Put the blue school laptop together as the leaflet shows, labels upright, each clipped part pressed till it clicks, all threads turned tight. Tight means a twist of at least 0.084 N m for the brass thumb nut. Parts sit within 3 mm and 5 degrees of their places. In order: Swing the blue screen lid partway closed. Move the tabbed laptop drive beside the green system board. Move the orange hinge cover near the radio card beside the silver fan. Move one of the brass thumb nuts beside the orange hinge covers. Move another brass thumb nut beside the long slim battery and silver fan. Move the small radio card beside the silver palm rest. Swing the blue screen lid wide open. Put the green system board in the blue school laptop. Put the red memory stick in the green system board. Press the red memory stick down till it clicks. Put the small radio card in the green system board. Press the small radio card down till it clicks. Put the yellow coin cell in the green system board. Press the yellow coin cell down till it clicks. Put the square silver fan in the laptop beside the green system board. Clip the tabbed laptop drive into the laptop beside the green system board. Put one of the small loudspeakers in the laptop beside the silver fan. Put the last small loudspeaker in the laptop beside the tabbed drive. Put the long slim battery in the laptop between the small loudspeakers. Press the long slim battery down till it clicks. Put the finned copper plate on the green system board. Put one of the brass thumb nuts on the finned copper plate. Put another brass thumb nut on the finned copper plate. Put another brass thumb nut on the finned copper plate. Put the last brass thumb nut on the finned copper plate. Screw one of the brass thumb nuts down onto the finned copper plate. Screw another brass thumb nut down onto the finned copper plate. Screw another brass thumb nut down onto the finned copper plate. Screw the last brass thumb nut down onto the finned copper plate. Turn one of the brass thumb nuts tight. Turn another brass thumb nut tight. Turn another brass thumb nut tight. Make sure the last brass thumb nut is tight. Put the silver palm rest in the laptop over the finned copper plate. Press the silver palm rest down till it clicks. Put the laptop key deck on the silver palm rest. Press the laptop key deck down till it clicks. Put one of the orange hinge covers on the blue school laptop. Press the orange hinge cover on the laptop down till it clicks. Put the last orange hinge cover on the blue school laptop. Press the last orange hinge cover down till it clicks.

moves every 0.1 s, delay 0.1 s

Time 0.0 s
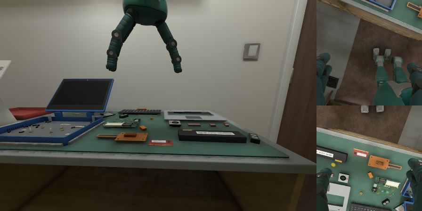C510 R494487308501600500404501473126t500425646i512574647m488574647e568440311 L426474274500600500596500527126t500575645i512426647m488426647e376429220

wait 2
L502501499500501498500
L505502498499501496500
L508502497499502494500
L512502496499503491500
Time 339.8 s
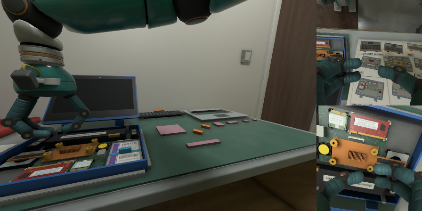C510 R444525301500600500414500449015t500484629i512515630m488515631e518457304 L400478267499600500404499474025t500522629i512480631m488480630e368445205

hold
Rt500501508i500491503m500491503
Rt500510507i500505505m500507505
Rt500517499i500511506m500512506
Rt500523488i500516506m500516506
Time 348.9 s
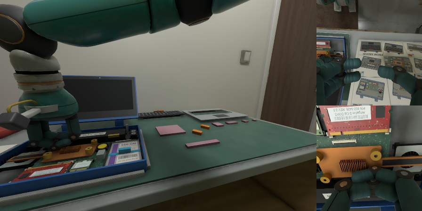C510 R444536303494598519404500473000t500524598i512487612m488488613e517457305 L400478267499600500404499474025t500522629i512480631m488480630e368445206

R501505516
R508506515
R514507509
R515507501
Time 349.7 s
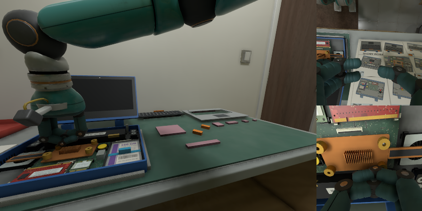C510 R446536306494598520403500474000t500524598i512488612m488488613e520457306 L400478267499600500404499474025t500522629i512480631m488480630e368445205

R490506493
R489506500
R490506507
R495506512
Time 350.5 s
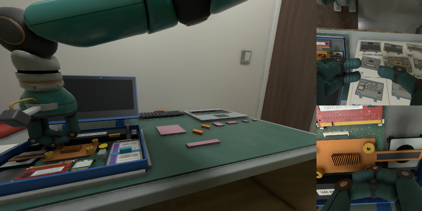C510 R443535307494598520404499473000t500524598i512488612m488488613e518457305 L400478267499600500404499474025t500522629i512480631m488480630e368445206

R511508499
R508508493
R503508490
R498508491
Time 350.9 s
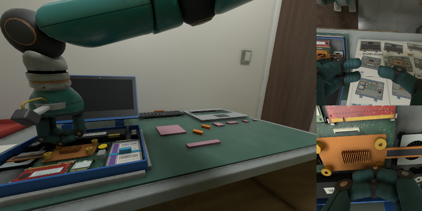C510 R446535306494598520403499474000t500524598i512488612m488488613e520457305 L400478267499600500404499474025t500522629i512480631m488480630e368445205

R493508492
R490508496
R490508500
R495508506
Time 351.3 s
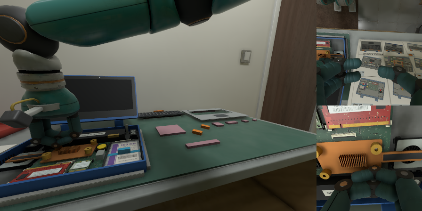C510 R443535305494598519403500474000t500524598i512487611m488488613e517458304 L400478267499600500404499474025t500522629i512480631m488480630e368445205

R499508509
R504508510t500504506
R509508508
R511508504
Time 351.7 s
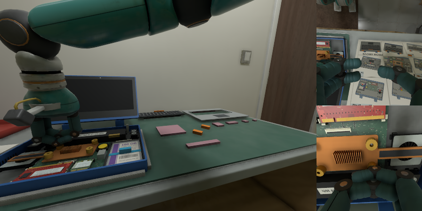C510 R443535307494598519404499473000t500524598i512487612m488488613e518458305 L400478267499600500404499474025t500522629i512480631m488480630e368445206

R511508499
R509508498t500503506
hold
hold
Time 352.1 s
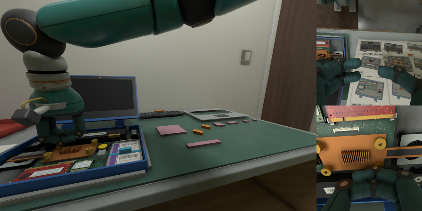C510 R446535307494598520403499474000t500525598i512488612m488489613e520457306 L400478267499600500404499474025t500522629i512480631m488480630e368445205

Rt500503505
R504507499
R503501499
R502494498e501492499
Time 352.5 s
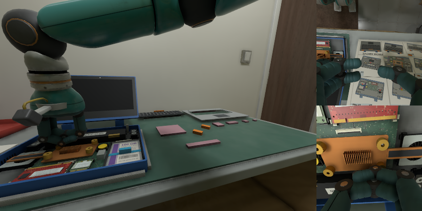C510 R446536307494598519403500474000t500525598i512488612m488489613e520457306 L400478267499600500404499474025t500522629i512480631m488480630e368445205

R502491489e500488498
R505493480
R505498479
R503500485
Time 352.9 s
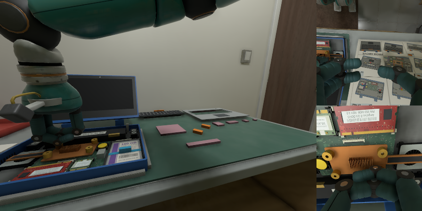C510 R448532301495598520404500474000t500525598i512488612m488489613e521453305 L400478267499600500404499474025t500522629i512480631m488480630e368445205

R502501492
hold
hold
R500501500
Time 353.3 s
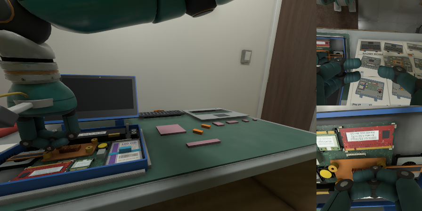C510 R449532298495598520404500474000t500525598i512488612m488489613e521453305 L400478267499600500404499474025t500522629i512480631m488480630e368445205

hold
hold
R499501500
hold
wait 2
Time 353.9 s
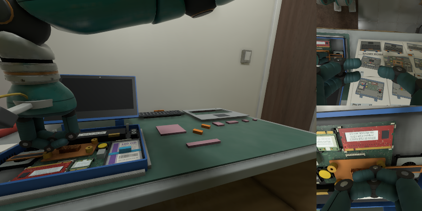C510 R449533298495598520404500474000t500525598i512488612m488489613e520453305 L400478267499600500404499474025t500522629i512480631m488480630e368445205

R501503500
R501506500
R501507500
R500506500
R499506496
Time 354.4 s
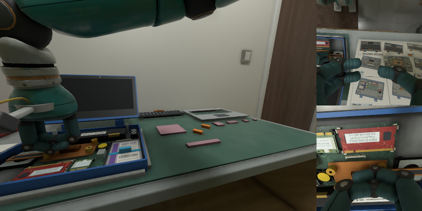C510 R449534298495598520404500474000t500524598i512488612m488489613e520454306 L400478267499600500404499474025t500522629i512480631m488480630e368445205

R498505493499500500500
R494505492
R491505495
R489505500501500500500
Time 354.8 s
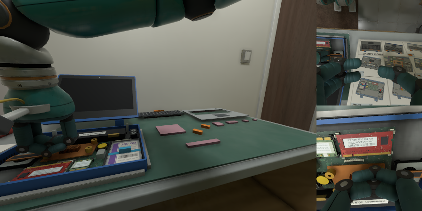C510 R448535296494598519404499474000t500524598i512487612m488489613e519455305 L400478267499600500404499474025t500522629i512480631m488480630e368445205

R490505506
R495505512
R501505515
R508505513t500503506
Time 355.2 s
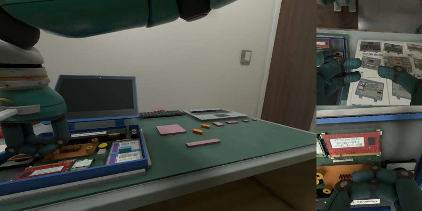C510 R444534297494598519404499473000t500525598i512488612m488489613e518456304 L400478267499600500404499474025t500522629i512480631m488480630e368445206

R512506508e508498504
R512506500
R510506495
R506506492t500503505
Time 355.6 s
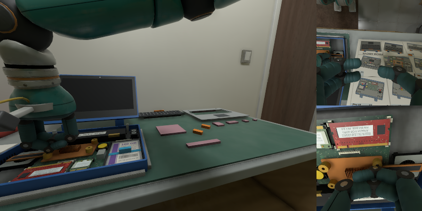C510 R448534299494598519403499474000t500525598i512488612m488489613e520454306 L400478267499600500404499474025t500522629i512480631m488480630e368445205

R501506490
R496506491
R492505495
R490505501
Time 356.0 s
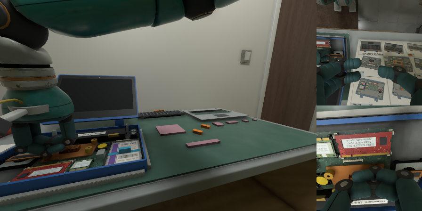C510 R447535296494598519403499474000t500524598i512487612m488489613e518455305 L400478267499600500404499474025t500522629i512480631m488480630e368445205

R491505507
R496505511
R502505514
R508506512
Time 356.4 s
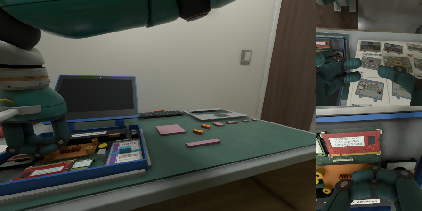C510 R444535297494598519404499473000t500524598i512488612m488489613e517455304 L400478267499600500404499474025t500522629i512480631m488480630e368445206

R512506508
R512506500
R510506495
R506506492
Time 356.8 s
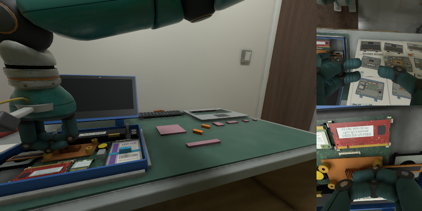C510 R448535299494598519403499474000t500524598i512488612m488489613e521455306 L400478267499600500404499474025t500522629i512480631m488480630e368445205

R501506491
R496506492
R492505494e489501494
R490505500e489501494
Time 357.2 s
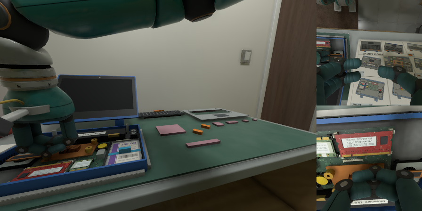C510 R448535296494598519403499474000t500524598i512487612m488489613e519455305 L400478267499600500404499474025t500522629i512480631m488480630e368445205

R491505506
R496505511
R502506513
R508506511
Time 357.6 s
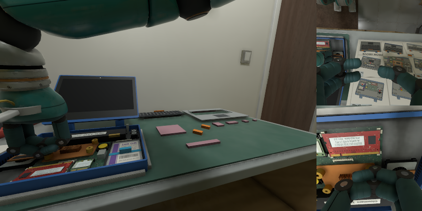C510 R444535297494598519404499473000t500524598i512488612m488489613e517455304 L400478267499600500404499474025t500522629i512480631m488480630e368445206

R512506507
R512506501
R510506496
R507506496
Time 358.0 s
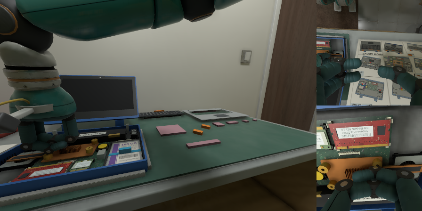C510 R448535299494598519403499474000t500524598i512488612m488489613e520455306 L400478267499600500404499474025t500522629i512480631m488480630e368445205

hold
hold
hold
R501506495
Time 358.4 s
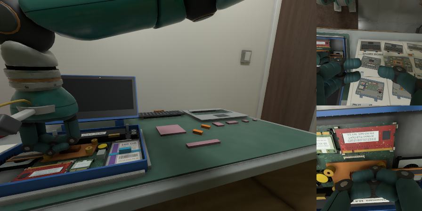C510 R449535298494598519403499474000t500524598i512488612m488489613e521455306 L400478267499600500404499474025t500522629i512480631m488480630e368445205

R499506492
R495506491
R491506494
R489506500
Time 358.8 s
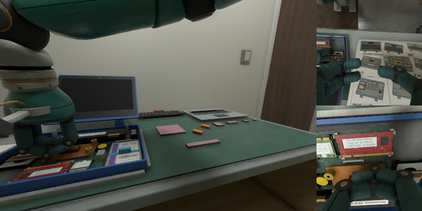C510 R448535296494598519403499474000t500524598i512487611m488489613e519455305 L400478267499600500404499474025t500522629i512480631m488480630e368445205

R491505507
R496505513
R502505515t500503506
R508506513
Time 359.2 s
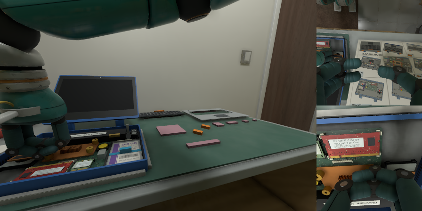C510 R444535297494598519404499473000t500525598i512488612m488489613e518456304 L400478267499600500404499474025t500522629i512480631m488480630e369445206

R513507508
R513507501
R510507495
R506507491
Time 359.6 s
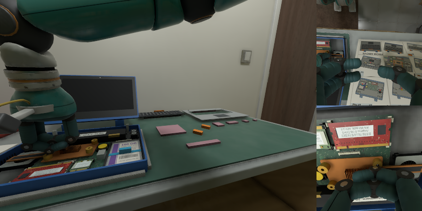C510 R448535299494598519403499474000t500525598i512488612m488489613e520456306 L400478267499600500404499474025t500522629i512480631m488480630e368445205

R501507490e495498497
R496506491
R491506494t500503505
R489506499
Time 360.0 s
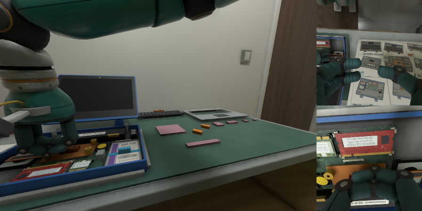C510 R448535296494598519403499474000t500524598i512487611m488489613e518454305 L400478267499600500404499474025t500522629i512480631m488480630e368445205

R489506505
R493506510t500503506
R500506511t500504506
R506506510t500504507
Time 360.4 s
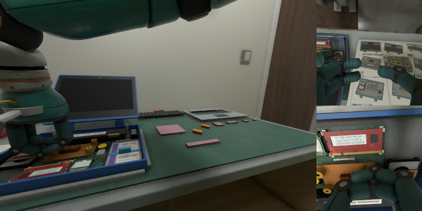C510 R445535297494598519404499473000t500524598i512487611m488488612e518455304 L400478267499600500404499474025t500522629i512480631m488480630e368445206

R510506507
R511507502
R511507498t500502504m500491486
R508508494m500491486
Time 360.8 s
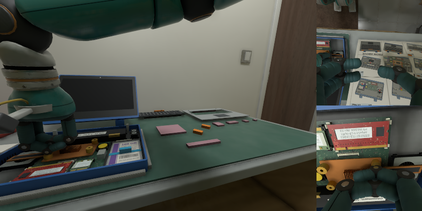C510 R447535299493598519404498474000t500525598i512489612m488490613e520455306 L400478267499600500404499474025t500522629i512480631m488480630e368445205

R503507491
R498507491t500502506
R493507493t500503506m500491487
R490506497m500491487
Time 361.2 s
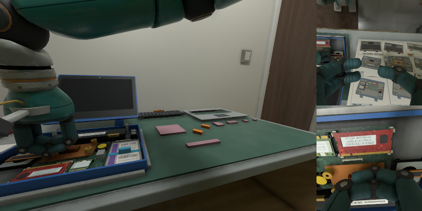C510 R448535297494598520403499474000t500525598i512487611m488489612e519455305 L400478267499600500404499474025t500522629i512480631m488480630e368445205

R490506502
R495506507
R500507510
R505506511t500503507
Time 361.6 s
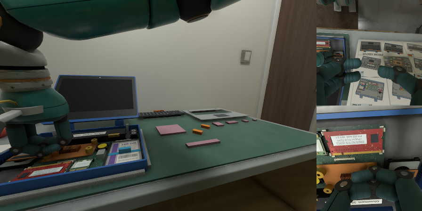C510 R445535297494598519404499473000t500525598i512487611m488488612e518456305 L400478267499600500404499474025t500522629i512480631m488480630e368445206

R509506508
R511507502
R511507498e503496501
R508507497e501498500
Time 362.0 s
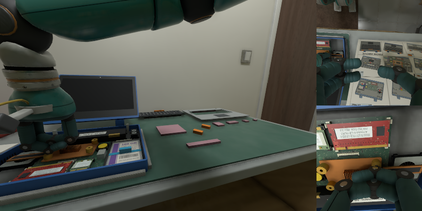C510 R447535299493598519404499474000t500525598i512487611m488488612e520456306 L400478267499600500404499474025t500522629i512480631m488480630e368445205

hold
hold
hold
R501497498
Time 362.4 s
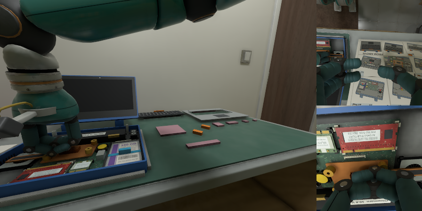C510 R449536298494598519403499474000t500525598i512487611m488488612e521455306 L400478267499600500404499474025t500522629i512480631m488480630e368445205

R503491499
R514490504m500491487
R527494507t500503505
R534498509
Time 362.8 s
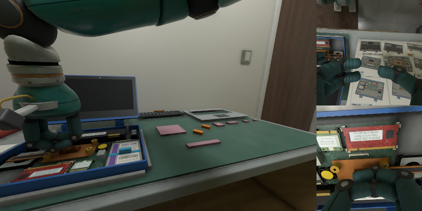C510 R453533299494598520404500474000t500525598i512488612m488489613e527452308 L400478267500600500404499474025t500522629i512480631m488480630e369445205

R533501509e531493510
R526502507
R516502504
R508501502t500503506
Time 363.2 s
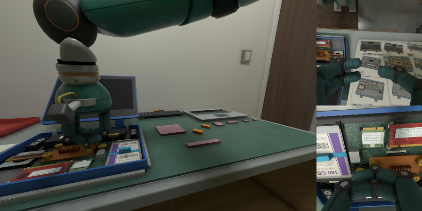C510 R466533303494598520404499474000t500525598i512488612m488489613e537450311 L400478267499600500404499474025t500522629i512480631m488480630e368445205

hold
hold
hold
R500503500
R500505500500500499500
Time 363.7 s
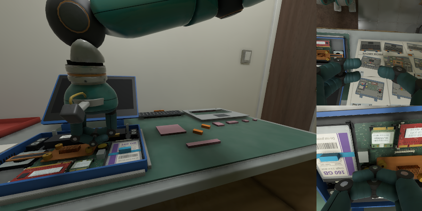C510 R467533303494598520404500474000t500525598i512488612m488489613e538450312 L400478267499600500404499474025t500522629i512480631m488480630e368445205

R500507500
R500507499
R499504495
R497504492t500503507
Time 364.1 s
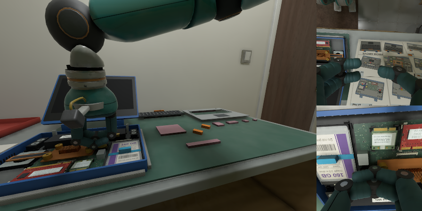C510 R467535303495598520403500474000t500525598i512487611m488489612e537451312 L400478267499600500404499474025t500522629i512480631m488480630e368445205

R493504492
R490504494
R489504500
R489504507
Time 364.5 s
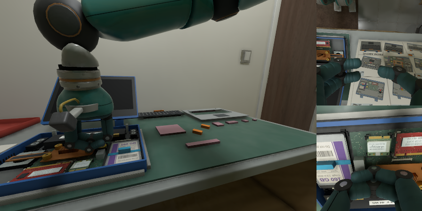C510 R465535300495598519404500473000t500525598i512487611m488488612e534452311 L400478267499600500404499474025t500522629i512480631m488480630e368445206

R494504513t500503504
R501505515
R508506512m500491486
R512506507t500502505
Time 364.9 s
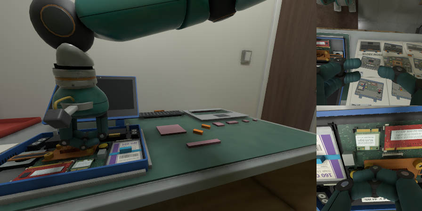C510 R463534303494598519404500473000t500525598i512488612m488489613e535452311 L400478267500600500404499474025t500522629i512480631m488480630e369445206

R513506500t500503506
R510506495e505498501
R505505492t500503507e499497499
R500505490
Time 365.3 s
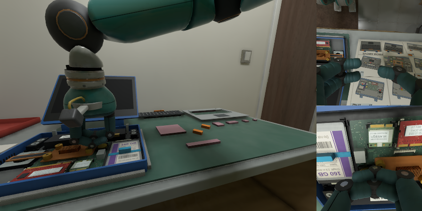C510 R466535303495598519403500474000t500525598i512488611m488489612e537452312 L400478267499600500404499474025t500522629i512480631m488480630e368445205

R495504491
R491504494
R488504500
R489504506m500491487
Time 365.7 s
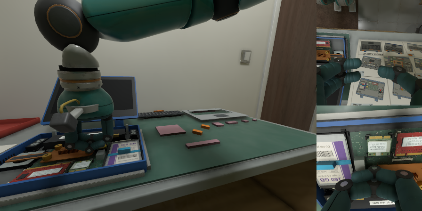C510 R465535300495598519404500473000t500525598i512487611m488489612e533452311 L400478267499600500404499474025t500522629i512480631m488480630e368445205

R494504512
R501505514
R507506511t500502505
R511506507t500502504
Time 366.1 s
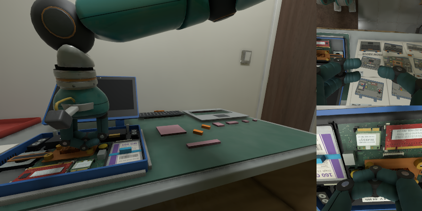C510 R463535303494598519404500474000t500526598i512488612m488490613e534452311 L400478267499600500404499474025t500522629i512480631m488480630e369445205

R512506500
R510506495t500502506m500491487
R506505491t500503507m500491487
R501505490t500503507
